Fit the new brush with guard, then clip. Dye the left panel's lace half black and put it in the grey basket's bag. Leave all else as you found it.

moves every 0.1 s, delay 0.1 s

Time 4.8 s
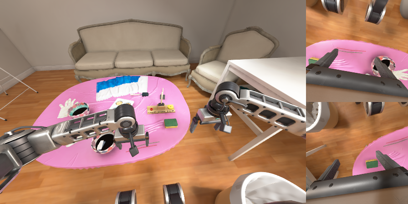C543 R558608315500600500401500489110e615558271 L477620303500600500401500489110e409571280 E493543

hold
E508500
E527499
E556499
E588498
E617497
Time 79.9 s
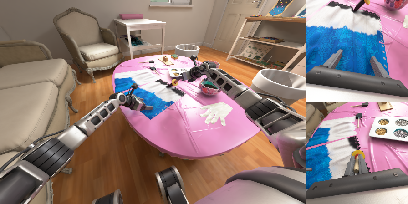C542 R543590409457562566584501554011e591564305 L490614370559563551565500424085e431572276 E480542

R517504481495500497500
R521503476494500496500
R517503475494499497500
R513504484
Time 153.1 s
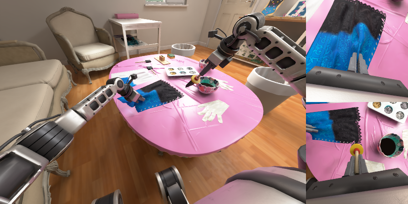C542 R560561368480590538573488567011e610543294 L484604372551575542564500423005e433562281 E480542

L501449502507500491500
L501444502508500490500e481492498
L501442501508500490500e483490499
L500443500508500490500e485492498
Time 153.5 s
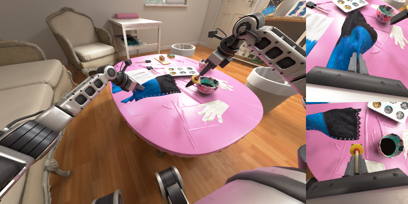C542 R560561368480590538573488567011e610543294 L484585373558566548564500423005e425560280 E480542

L497446498508500490500e486495497
L492449494509501490500e483498494
L487454490508501491500
L480462485503502495500
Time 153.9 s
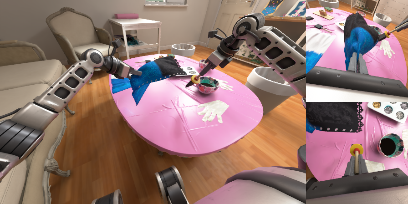C542 R560561368480590538573488567011e610543294 L483562372566551555564500423005e418557279 E480542

R497500501501501501500 L475468480499503500500
R482500506504504503500 L468473475498504503500
R466501511507506506500 L464478471498505504500
R458501514508507508500 L460482468498505504500
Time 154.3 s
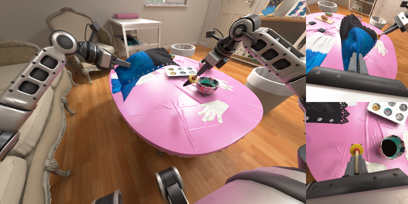C542 R557561369479589541575488565011e609544295 L472547363569549553561500421005e409554275 E480542

R458499514509508509500 L459483467498505503500
R458499514509508509500 L458483467497505503500e471489479
R458500514509508508500 L458483467497505503500
R458500514509508508500 L458483467498504503500
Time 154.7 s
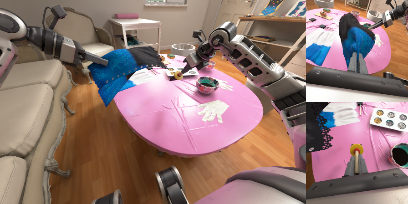C542 R537561376474579556585491553011e601551302 L452538348570555546555501417005e396550267 E480542

R458499514509507509500 L458484467498504503500
R458499514509507509500 L458483466497505504500
R459500514509508508500 L461483469497505503500
R459500513509508508500 L475490481
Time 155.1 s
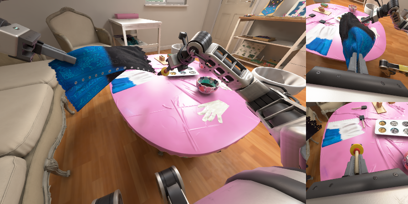C542 R519561382472567569591495542011e590557309 L434531333569560540550500413005e387546258 E480542

R462499513509507508500
R477499508506504505500 L500500500
R492500502 L501500501500500500500
R500500500500500500500
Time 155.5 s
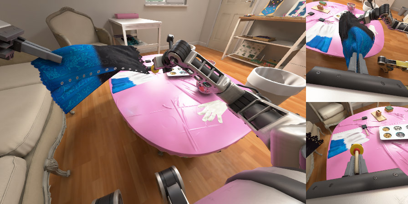C542 R506561386472557577594500534011e578563313 L430529330569561538549500413005e384544255 E480542

L500500500
hold
hold
hold
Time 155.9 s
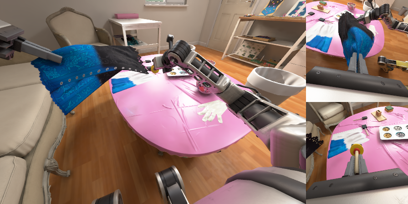C542 R506561386472557577594500534011e578563313 L430529330569561539549500413005e384544255 E480542

hold
hold
hold
hold
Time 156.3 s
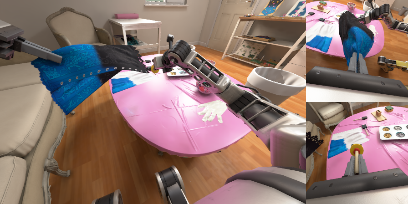C542 R506561386472557577594500534011e578563313 L430530330569561539549500413005e384544255 E480542

hold
hold
hold
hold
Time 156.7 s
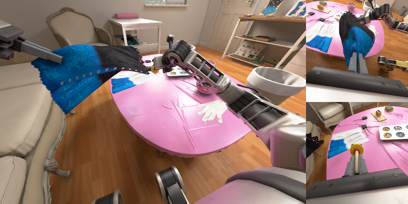C542 R506561386472557577594500534011e578563313 L430530330569561539549500413005e384544255 E480542

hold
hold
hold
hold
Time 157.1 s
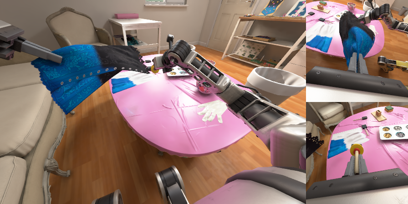C542 R506561386472557577594500534011e578563313 L430530330569561539549500413005e384544255 E480542

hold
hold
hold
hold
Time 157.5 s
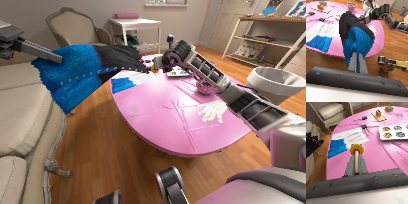C542 R506561386472557577594500534011e578563313 L430530330569561539549500413005e384544255 E480542

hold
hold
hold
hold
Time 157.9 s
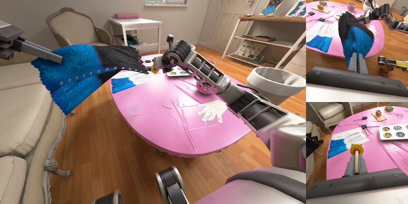C542 R506561386472557577594500534011e578563313 L430530330569561539549500413005e384544255 E480542

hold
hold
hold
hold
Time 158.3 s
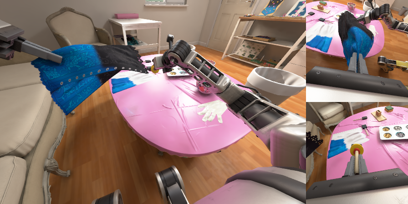C542 R506561386472557577594500534011e578563313 L430530330569561539549500413005e384544255 E480542

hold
B497500501
B490500502
B481500503
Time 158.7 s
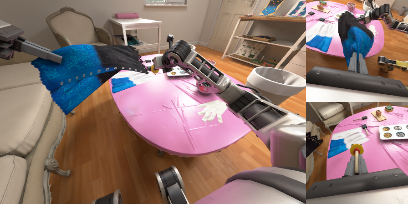C542 R506561386472557577594500534011e578563314 L430530330569561538549500413005e384544256 E480542

B471500503
B463500505
B455500506
B448500507
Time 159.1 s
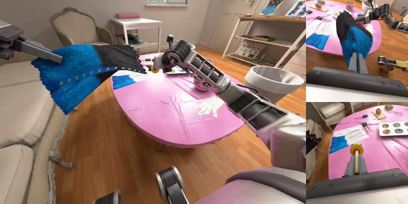C542 R506561386472557577594500534011e578563313 L430530330569561538549500413005e384544255 E480542

B442499508
B438499509
B434499509
B431500509
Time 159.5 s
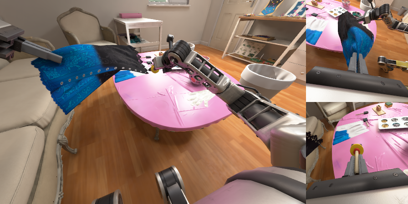C542 R506561386472557577594500534011e577563317 L430530330569561539549500413005e383544259 E480542

B430500509
B430499509
R500500500 B432499510
B434499509
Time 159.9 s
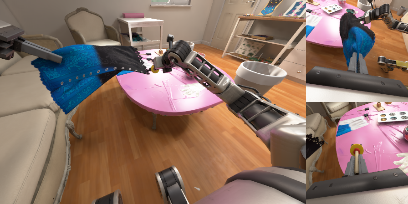C542 R506561386472557577594500534011e577563317 L430530330569561539549500413005e383544259 E480542

B437500509
B442500508
B448500507
B455500506
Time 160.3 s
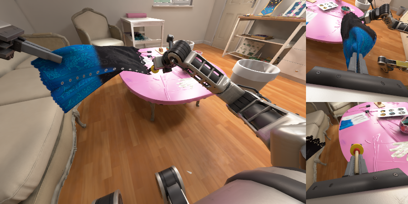C542 R506561386472557577594500534011e577563316 L430529330569561539549500413005e383544258 E480542

B463500505
B471500504
B480499503
B489500502
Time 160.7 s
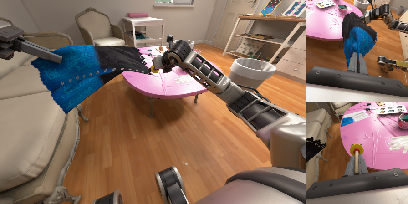C542 R506561386472557577594500534011e577563315 L430529330569561539549500413005e384544257 E480542

B497500499
B502500495
B505500491
B507500486
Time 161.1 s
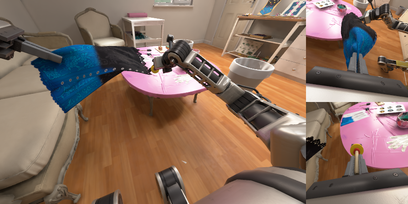C542 R506561386472557577594500534011e578563313 L430530330569561538549500413005e384544255 E480542

B509500480
R501500500 L501500501 B511500474
B514499469
B517499464
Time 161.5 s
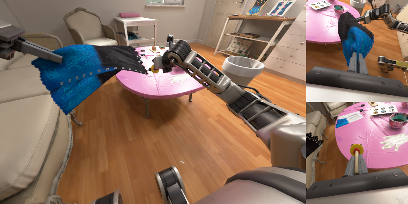C542 R506561386472557577594500534011e577563314 L430530330569561538549500413005e384544254 E480542

B519499460
B521499455
R501500500 B523499451
B525499446
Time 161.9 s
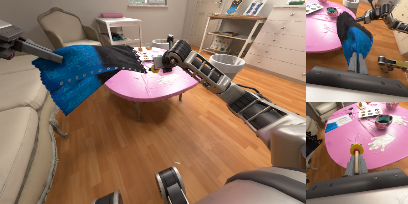C542 R506561386472557577594500534011e578563313 L430530330569561539549500413005e384544256 E480542

L500499500501501500500 B527499442
R500500500500501500500 B529498438
L501500500 B530498435
R500500500 B532498431
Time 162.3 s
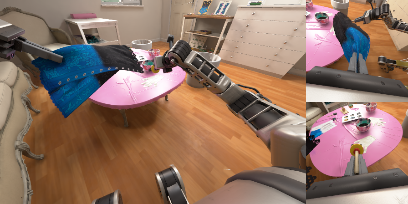C542 R507561386473557577594500533011e576563314 L430529330569561538548500412005e384544251 E480542

B533498428
B535498425
R501500500 B536497422
B537497420
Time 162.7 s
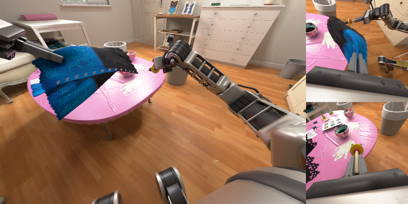C542 R507561386473557577594500533011e578563313 L430530330569561538548500412005e385544256 E480542

B538497418
B539497417
B539497415
B539497414
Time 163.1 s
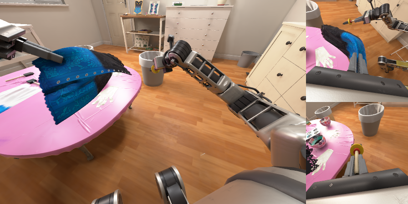C542 R507561386473557577594500533011e576563314 L430530330569561538548500412005e384544250 E480542

B540497414
B541497414
B541497413
B540497413
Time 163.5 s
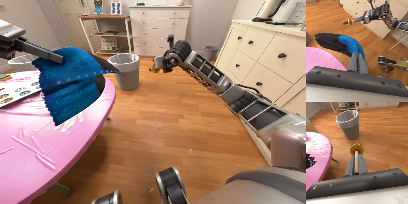C542 R507561386473557577594500533011e578563313 L430530330569561538548500412005e385544256 E480542

B540497414
B539497415
B539497416
B538497418
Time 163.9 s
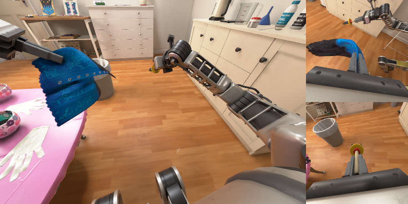C542 R507561386473557577594500533011e576563314 L430530330569561538548500412005e384544250 E480542

B537497420
B536497422
B535497424
B534498427
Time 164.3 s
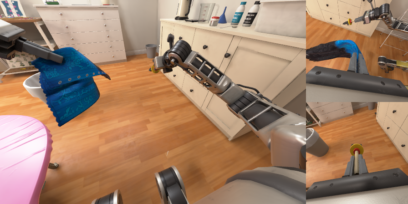C542 R507561386473557577594500533011e578563313 L430530330569561538548500412005e385544256 E480542

B532498431
B531498434
L500499500 B529498437
B527499441
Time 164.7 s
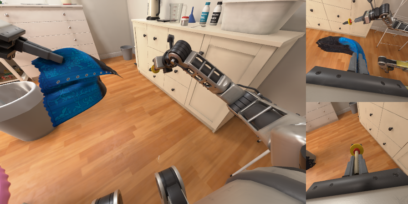C542 R507561386473557577594500533011e578563313 L430530330569561538548500412005e385544256 E480542

R499499500 B525499446
B524499450
B522499454
R500500500 B519499458
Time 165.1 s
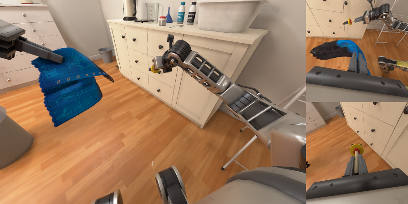C542 R507561386473557577594500533011e578563313 L430530330569561538548500412005e385544256 E480542

B517499463
B515500469
R499500500 L499500499 B512500474
B509500479
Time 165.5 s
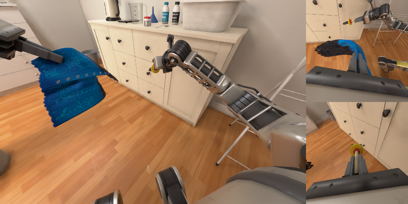C542 R507561386473557577594500533011e577563314 L430530330569561538548500412005e385544254 E480542

B507500484
R499500500 B505500489
B503500494
B502500499
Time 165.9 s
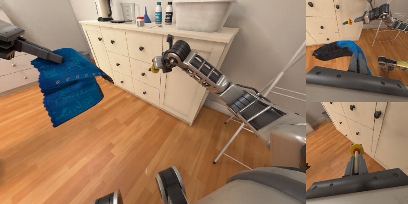C542 R506561386473557577594500533011e577563314 L430530330569561538548500412005e384544255 E480542

B504500503
B509500505
R500500500500499500500 L499500500 B514500507
B518500509
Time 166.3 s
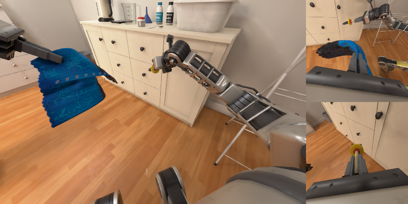C542 R506561386473557577594500533011e577563314 L430529330569561539548501412005e384544256 E480542

B522500512
B527500514
B531501516
B535501518
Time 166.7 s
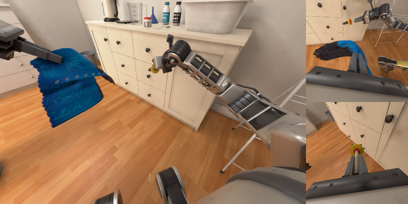C542 R506561386472557577594500534011e579563311 L430530330569561539548501412005e385544255 E480542

B539501520
R499500500 B543501522
B546501524
B549501526
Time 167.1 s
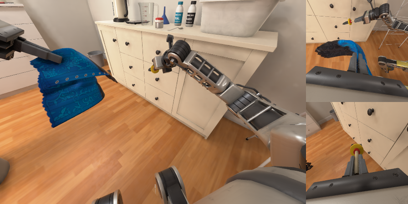C542 R506561386472557577594500534011e579563310 L430530330569561538548501412005e386544254 E480542

B553501527
B556501529
B559502531
L500500500500499500500 B562502532
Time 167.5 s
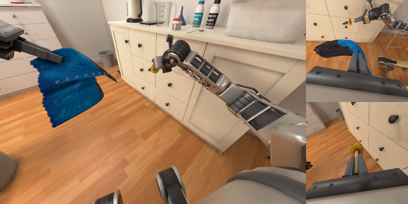C542 R506561386473558577594500534011e580563310 L430530330569561538548501412005e386544254 E480542

L499500500 B564502533
B566502534
B568502536
B571502537
